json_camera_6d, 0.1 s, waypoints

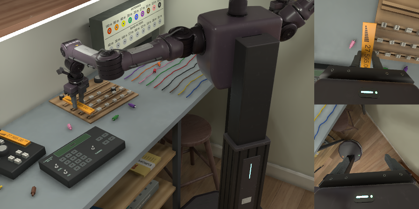R 603 -393 1930, 3 85 53, 95 -19 25, 110. L -358 -5 1777, -5 79 61, 57 -48 67, 31. Base. Camera 1038, -3 -85 -53
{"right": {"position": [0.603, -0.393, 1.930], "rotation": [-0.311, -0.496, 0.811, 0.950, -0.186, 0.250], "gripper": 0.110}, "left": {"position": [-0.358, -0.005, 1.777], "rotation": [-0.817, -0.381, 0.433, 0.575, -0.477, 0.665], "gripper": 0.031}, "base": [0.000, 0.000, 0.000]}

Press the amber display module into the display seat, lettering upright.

{"right": {"position": [0.603, -0.393, 1.930], "rotation": [-0.310, -0.497, 0.810, 0.950, -0.185, 0.250], "gripper": 0.110}, "left": {"position": [-0.357, 0.014, 1.747], "rotation": [-0.922, -0.263, 0.285, 0.386, -0.545, 0.744], "gripper": 0.000}, "base": [-0.001, 0.001, 0.001]}
